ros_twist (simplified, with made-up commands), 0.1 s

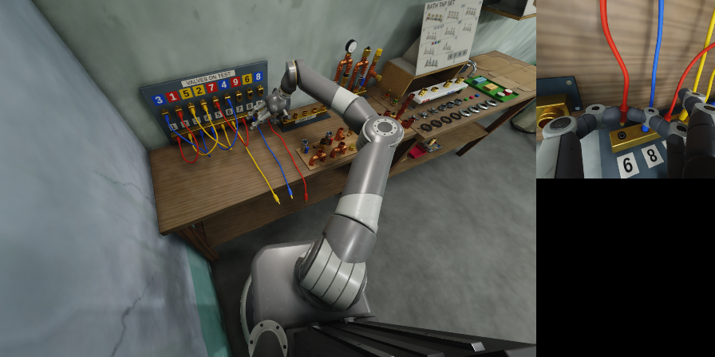R 768 65 63, 14 38 -92, -30 90 33, 7, tips 0 -19 157, 30 94 176, 0 11 161, -30 94 176. Base. Camera 11 148 692, 56 -6 -83, -11 -99 0

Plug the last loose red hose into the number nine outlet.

twist: {linear: {x: 0.095, y: 0.036, z: -0.007}, angular: {x: -0.04, y: 0.11, z: 0.02}}
gripper: {position: 0.000}
thumb: {thumb_x: 0.000, thumb_y: 0.000, thumb_z: 0.000}
index: {index_x: 0.000, index_y: 0.000, index_z: 0.000}
middle: {middle_x: 0.000, middle_y: 0.000, middle_z: 0.000}
ring: {ring_x: 0.000, ring_y: 0.000, ring_z: 0.000}
cmd_vel: {linear: {x: 0.000, y: 0.000}, angular: {z: 0.00}}
